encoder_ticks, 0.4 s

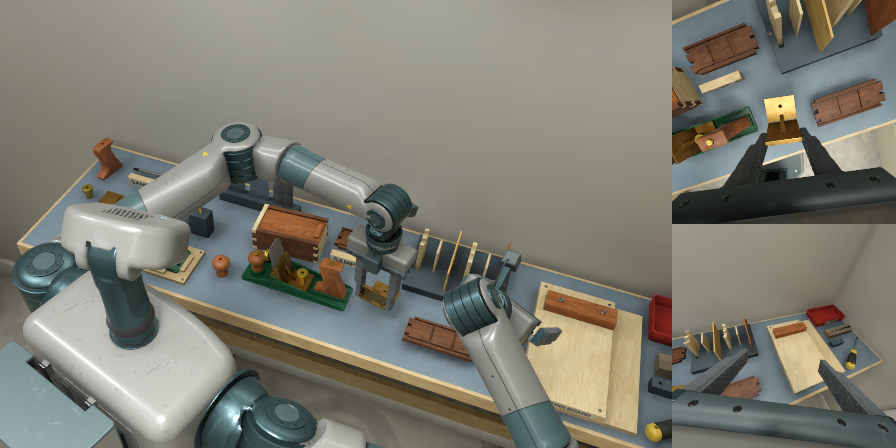R joints 59 66 -28 137 -122 105 61, 566 -415 236, 72 -15 -67, -21 -98 0, 128. L joints 93 0 -85 91 -87 95 96, 526 -135 96, 0 0 -100, 8 -100 0, 59. Torso joints 666. Base. Camera -244 -535 1200, 58 38 -72, 59 -81 4
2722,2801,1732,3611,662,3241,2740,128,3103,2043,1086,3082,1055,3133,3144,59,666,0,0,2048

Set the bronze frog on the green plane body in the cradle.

2721,2801,1732,3612,661,3240,2740,128,3209,2126,1143,3158,1179,3185,3070,49,666,0,0,2048
